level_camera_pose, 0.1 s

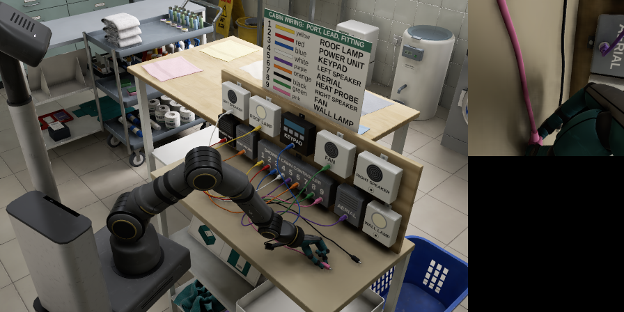R 259 1043 972, 50 70 -50, 71 0 70, 1, tips 13 29 104, 13 48 105, 5 37 60. Base. Camera 1054, 0 56 83, 100 1 0
R565761493550570450571500570001t500500500i500500500m500500500 B500500500

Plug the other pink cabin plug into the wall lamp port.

R565761493550571449571500570000t501511497i502489496m500500496
